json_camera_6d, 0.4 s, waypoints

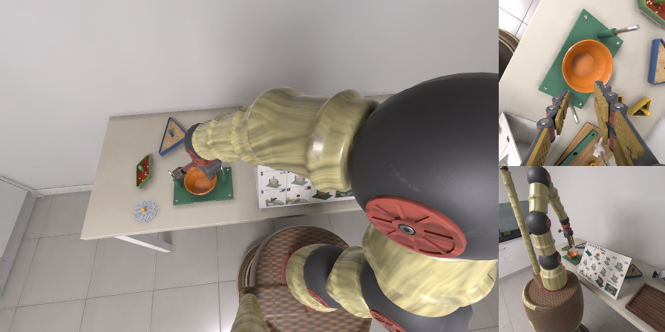R -148 18 744, -16 27 95, -63 -77 11, 37. Camera 868, 0 -46 -89
{"arm": {"position": [-0.148, 0.018, 0.744], "rotation": [-0.758, 0.583, -0.291, -0.632, -0.768, 0.108], "gripper": 0.037}}

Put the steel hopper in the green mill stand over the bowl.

{"arm": {"position": [-0.079, -0.098, 0.793], "rotation": [-0.770, 0.571, -0.286, -0.625, -0.765, 0.155], "gripper": 0.037}}
